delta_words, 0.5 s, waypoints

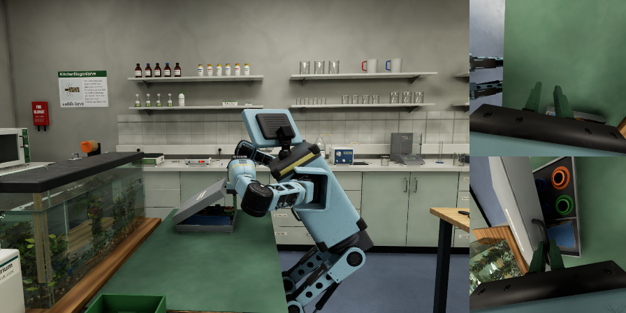R -32 355 1691, -45 89 1, 89 45 -5, 10. L 17 395 1320, -1 100 0, -100 -1 5, 25. Base. Camera 579, 0 12 99, 100 1 0

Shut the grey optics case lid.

R right 36 down 69 cw 1 tipright 4 close 3 L away 1 tipaway 0 B500500500
